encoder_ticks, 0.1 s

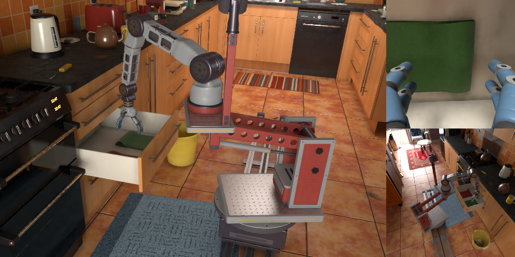R joints 39 66 102 2 11 -23, 718 -330 508, 2 0 -100, 95 -32 2, 120, tips 19 -68 147, 18 68 147, -18 68 147, -18 -68 146. Torso joints 304. Base. Camera 494 1619 1463, -7 -90 -44, -100 6 3
2496,2801,3211,2076,2171,1786,120,19,-68,147,18,68,147,-18,68,147,-18,-68,146,304,0,0,2048

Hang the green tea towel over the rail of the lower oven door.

2493,2844,3187,2081,2150,1784,120,19,-67,147,18,68,147,-18,68,147,-18,-68,146,304,0,0,2048
